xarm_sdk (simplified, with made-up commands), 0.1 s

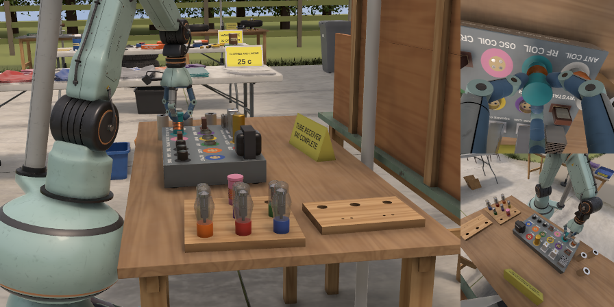R 330 275 122, 0 1 -100, 70 71 0, 26, tips 0 -21 146, 18 11 146, -19 11 146. Base. Camera -421 -1279 459, 50 83 -26, 85 -52 -2
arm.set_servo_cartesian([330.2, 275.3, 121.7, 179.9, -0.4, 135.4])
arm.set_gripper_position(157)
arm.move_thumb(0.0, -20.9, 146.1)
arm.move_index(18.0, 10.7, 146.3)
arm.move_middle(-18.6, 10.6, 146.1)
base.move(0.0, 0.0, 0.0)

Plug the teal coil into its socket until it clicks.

arm.set_servo_cartesian([330.2, 275.2, 117.8, 180.0, -0.4, 135.4])
arm.set_gripper_position(64)
arm.move_thumb(0.0, -1.9, 136.1)
arm.move_index(-6.0, -3.3, 130.3)
arm.move_middle(7.4, -2.4, 130.1)
base.move(0.0, 0.2, 0.0)
